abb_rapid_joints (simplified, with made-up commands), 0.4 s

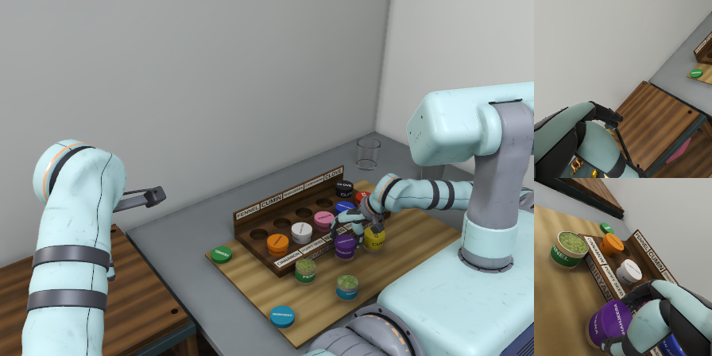R joints 39 59 -39 128 67 -88 72, 444 -182 60, 0 0 -100, 94 33 0, 46, tips 12 12 104, 18 71 105, 3 70 105. L joints -4 100 52 109 135 -111 63, 373 419 383, 0 0 -100, -100 0 0, 81, tips 13 10 103, 18 -89 104, 3 -90 105. Torso joints 255. Base. Camera -175 517 810, 69 -50 -52, -60 -80 -2
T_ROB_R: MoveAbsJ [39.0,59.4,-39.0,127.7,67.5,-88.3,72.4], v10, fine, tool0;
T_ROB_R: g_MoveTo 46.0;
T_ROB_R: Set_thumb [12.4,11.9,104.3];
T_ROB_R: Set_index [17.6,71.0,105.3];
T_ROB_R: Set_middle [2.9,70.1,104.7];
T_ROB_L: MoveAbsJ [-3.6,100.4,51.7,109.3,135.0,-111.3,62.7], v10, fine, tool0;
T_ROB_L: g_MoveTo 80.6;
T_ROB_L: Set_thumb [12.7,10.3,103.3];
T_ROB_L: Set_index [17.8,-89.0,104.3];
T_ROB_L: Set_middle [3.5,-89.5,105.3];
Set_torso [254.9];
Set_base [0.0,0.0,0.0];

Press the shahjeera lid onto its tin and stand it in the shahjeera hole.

T_ROB_R: MoveAbsJ [50.3,62.3,-35.3,117.4,87.2,-84.1,49.9], v300, fine, tool0;
T_ROB_R: g_MoveTo 31.1;
T_ROB_R: Set_thumb [15.4,41.7,96.3];
T_ROB_R: Set_index [17.0,50.4,102.3];
T_ROB_R: Set_middle [3.6,59.5,102.9];
T_ROB_L: MoveAbsJ [-3.6,100.4,51.9,109.3,135.1,-111.5,62.8], v10, fine, tool0;
Set_base [0.1,0.0,0.0];
